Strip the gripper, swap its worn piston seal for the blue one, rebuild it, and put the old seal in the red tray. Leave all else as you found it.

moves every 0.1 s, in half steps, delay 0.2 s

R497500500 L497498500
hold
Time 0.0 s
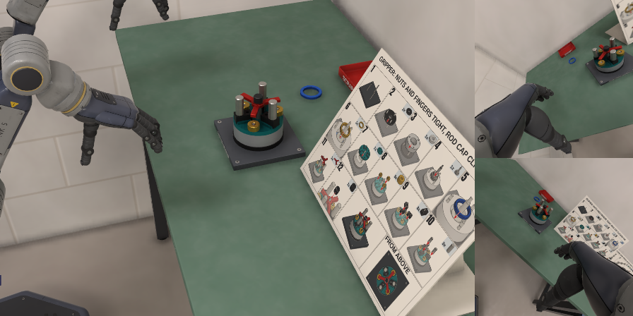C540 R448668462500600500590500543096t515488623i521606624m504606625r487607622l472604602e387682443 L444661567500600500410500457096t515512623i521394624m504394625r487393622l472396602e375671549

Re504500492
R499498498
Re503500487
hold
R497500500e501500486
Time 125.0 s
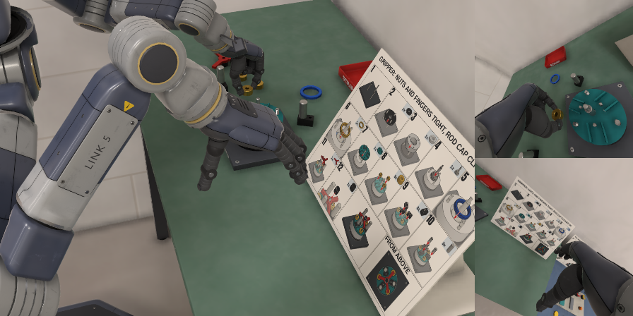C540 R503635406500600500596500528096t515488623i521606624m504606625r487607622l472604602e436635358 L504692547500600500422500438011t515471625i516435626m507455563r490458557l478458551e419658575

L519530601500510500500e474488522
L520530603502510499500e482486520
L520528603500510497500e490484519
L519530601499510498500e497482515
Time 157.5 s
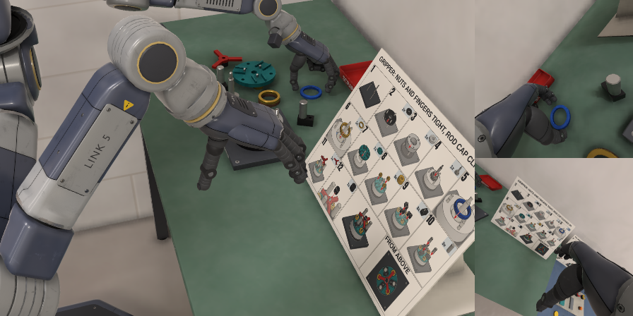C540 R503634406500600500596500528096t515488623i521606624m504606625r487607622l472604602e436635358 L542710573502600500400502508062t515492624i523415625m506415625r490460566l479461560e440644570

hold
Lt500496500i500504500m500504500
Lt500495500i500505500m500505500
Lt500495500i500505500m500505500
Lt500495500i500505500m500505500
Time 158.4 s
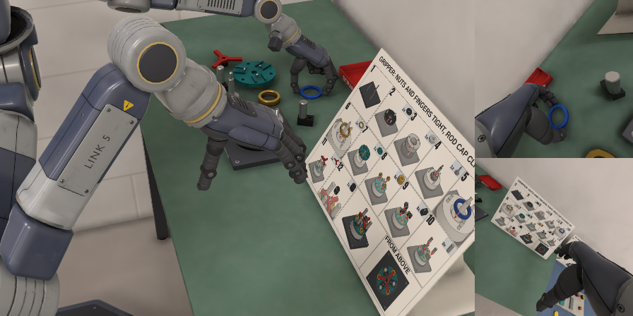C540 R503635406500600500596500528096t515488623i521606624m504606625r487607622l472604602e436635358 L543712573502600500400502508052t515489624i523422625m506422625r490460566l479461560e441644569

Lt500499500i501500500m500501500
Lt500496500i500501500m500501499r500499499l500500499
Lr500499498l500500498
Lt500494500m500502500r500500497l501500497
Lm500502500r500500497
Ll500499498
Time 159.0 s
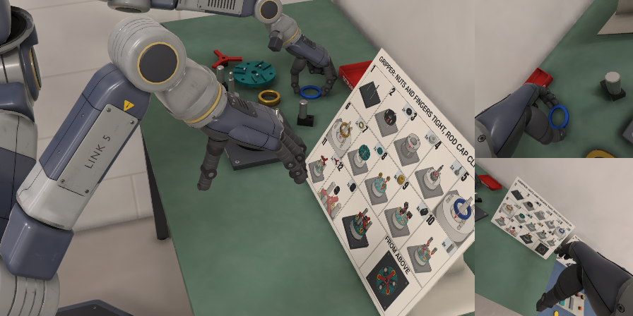C540 R503635406500600500596500528096t515488623i521606624m504606625r487607622l472604602e436635358 L543712573502600500400502508049t515489624i524425626m506425625r490459565l478461559e441644569

Li500502500
hold
L496494501
L493484501e496490514
L476466496500504500500e474494534
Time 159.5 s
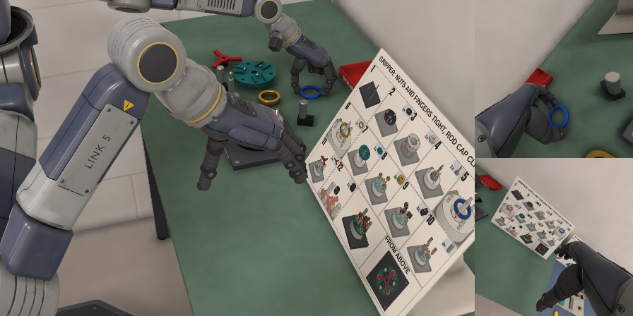C540 R503635406500600500596500528096t515488623i521606624m504606625r487607622l472604602e436635358 L543712573502600500400502508048t515488625i524426626m506425626r490459562l478460556e441644569

L454452491500508500500e448504548
L430450488500512500500e431512552
L419452486500516500500e424512547
L415456485498518501500e425512538
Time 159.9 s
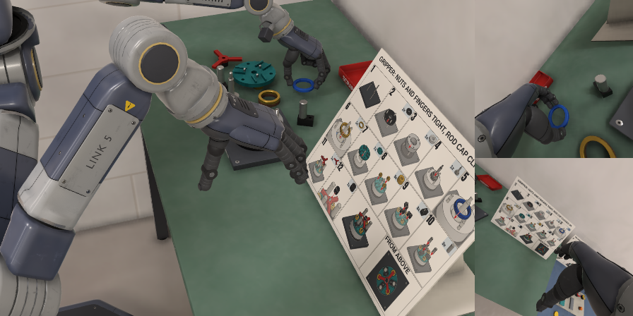C540 R503635406500600500596500528096t515488623i521606624m504606625r487607622l472604602e436635358 L536705572502600500401502512048t515488625i524425626m506425626r490459562l478460556e434644576

L416458483498516501500e430508532
L416458483498516501500e431506526
L414458483498518501500e433506522
L414462483498518501500e434506518
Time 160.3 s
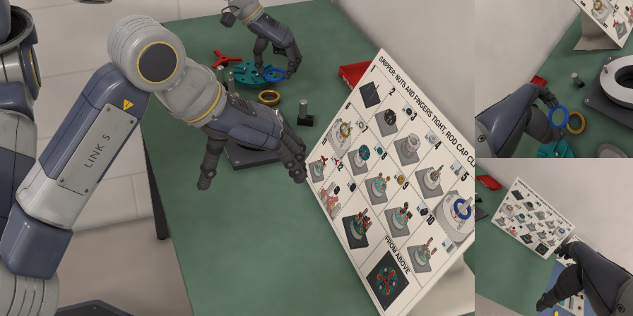C540 R503634406500600500596500528096t515488623i521606624m504606625r487607622l472604602e436635358 L518695568502600500403502524048t515488625i524425626m506425626r490459562l478460556e417647585

L416470483498518501500
L427482487498516501500
L444494489500512503500
L466500494
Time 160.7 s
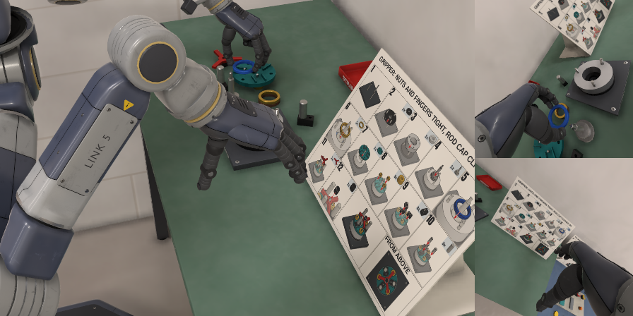C540 R503634406500600500596500528096t515488623i521606624m504606625r487607622l472604602e436635358 L500688564503600499407503536048t515488625i524425626m506425626r490459562l478460556e401649588

L486500499
L494500499
L497500500500502500500
hold
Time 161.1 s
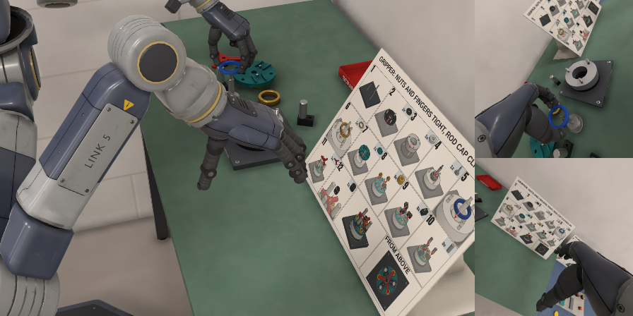C540 R503634406500600500596500528096t515488623i521606624m504606625r487607622l472604602e437635358 L494688563502600499408502540048t515488625i524425626m506425626r490459562l478460556e395650588

hold
hold
L500520500502500506500
L503542497506500513500
L507556496509500521500e543488501
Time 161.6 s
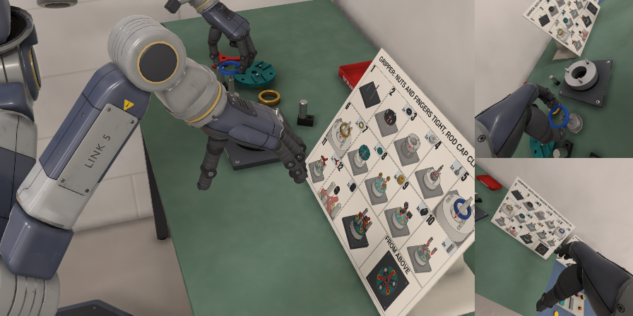C540 R503634406500600500596500528096t515488623i521606624m504606625r487607622l472604602e436635358 L494688563501600499409502540048t515488625i524425626m506425626r490459562l478460556e395650588

L507558496512500524500e551484502
L506550498509500521500e547488497
L503538497508500516500
L500520497
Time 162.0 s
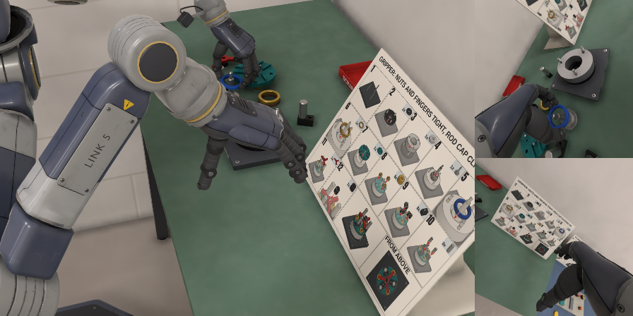C540 R503634406500600500596500528096t515488623i521606624m504606625r487607622l472604602e436635358 L495699563487599505409486540048t515488625i524425626m506425626r490459562l478460556e403649588

L499506498501500502500
hold
L498500501
hold
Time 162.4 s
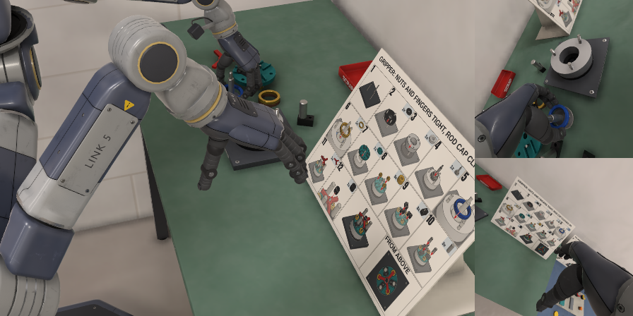C540 R503635406500600500596500528096t515488623i521606624m504606625r487607622l472604602e436635358 L496705563479597509411477539048t515488625i524425626m506425626r490459562l478460556e408648587

hold
hold
hold
L499502498
L499508498
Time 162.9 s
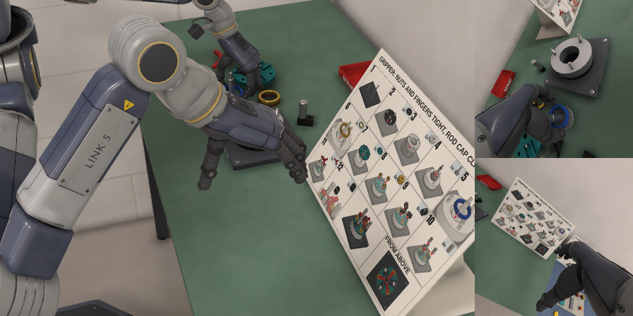C540 R503635406500600500596500528096t515488623i521606624m504606625r487607622l472604602e436635358 L496705563479597509411478539048t515488625i524425626m506425626r490459562l478460556e408648587

L499508498
L497506500
L496502501
L493500504
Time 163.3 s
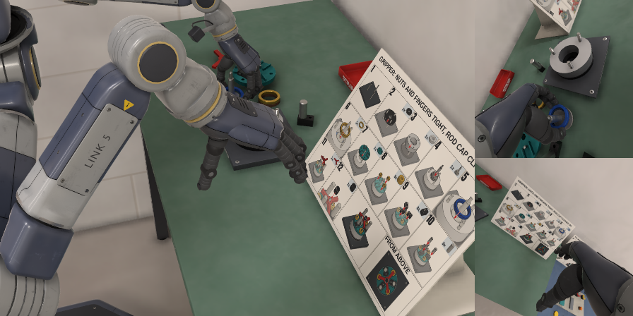C540 R503634406500600500596500528096t515488623i521606624m504606625r487607622l472604602e436635358 L496706563479597509411478539048t515488625i524425626m506425626r490459562l478460556e408648587

L493500504
L494500502499500496500
L491500502494500487500
L491500502489500478500
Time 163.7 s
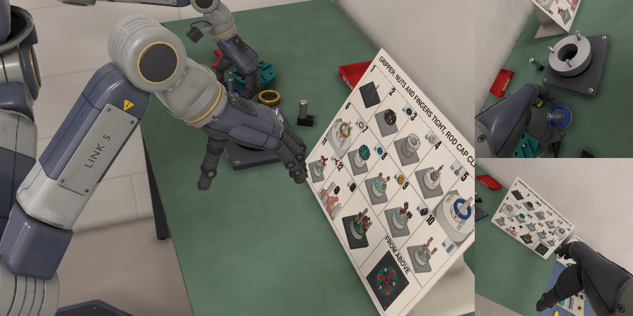C540 R503634406500600500596500528096t515488623i521606624m504606625r487607622l472604602e436635358 L495707563480598509411478539048t515488625i524425626m506425626r490459562l478460556e407649587

L490502503488500473500
L491504505488500473500
L494508502492500484500
L497512500
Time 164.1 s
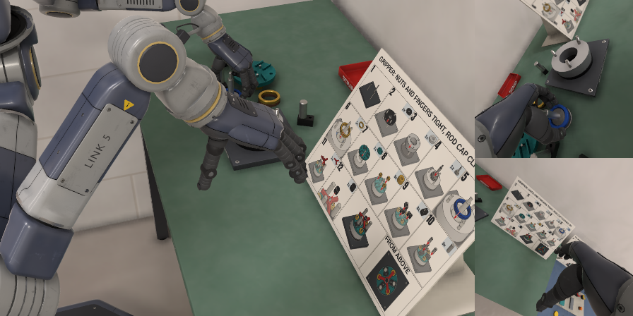C540 R503634406500600500596500528096t515488623i521606624m504606625r487607622l472604602e436635358 L494707563496600502409496540048t515488625i524425626m506425626r490459562l478460556e398654585

L500514500
L500512500t500497500
Lt500499500i500501500m500501500
Lt500501500i500499500m500499500
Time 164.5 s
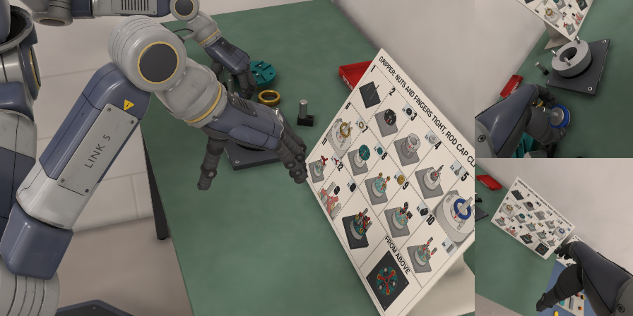C540 R503634406500600500596500528096t515488623i521606624m504606625r487607622l472604602e436635358 L494710563501600499409501540048t515488625i524425626m506425626r490459562l478460556e394658582

Lt500502500i500497500m500497500
Lt500503500i500496500m500496500
Lt500504500i500495500m500495500
Lt500504500i500492500m500492500r500500502l500500501
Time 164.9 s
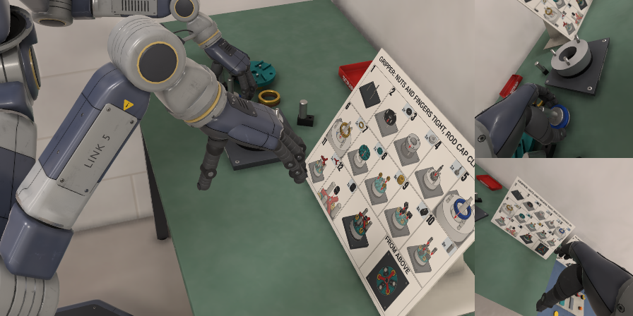C540 R503634406500600500596500528096t515488623i521606624m504606625r487607622l472604602e436635358 L494710563501600499409501540051t515490625i524424626m506423626r490459562l478460556e394658582

Lt500501500l500500502
hold
Lt501498500r500500502
Ll501500501
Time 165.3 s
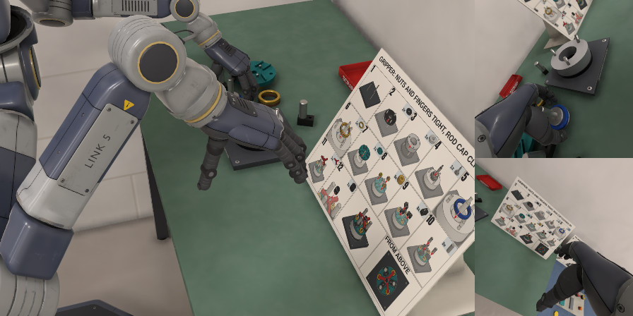C540 R503634406500600500596500528096t515488623i521606624m504606625r487607622l472604602e436635358 L494711563501600499409501540063t514493625i524415626m506415626r490459564l478460558e394658582

Lr500500502
hold
Ll500501501
hold
L497498500
L497486500
L498472501e500488510
L498464501e501484514
L500458500502498499500e503484516
